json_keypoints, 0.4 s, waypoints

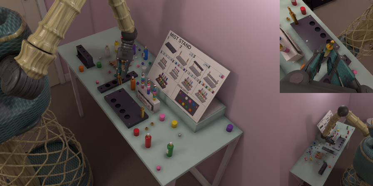R 557 -112 914, -48 -35 -81, -58 81 0, 16. Base. Camera 25 -1104 1901, 39 59 -71, 83 -55 0
{"arm": {"points": [614.3, -70.8, 1011.1, 567.7, -126.9, 914.1, 546.7, -97.6, 913.9]}, "base": [0.0, 0.0, 0.000]}

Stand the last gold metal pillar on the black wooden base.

{"arm": {"points": [620.9, -43.0, 954.5, 563.6, -106.0, 869.4, 550.5, -90.9, 869.4]}, "base": [0.1, 0.0, 0.000]}
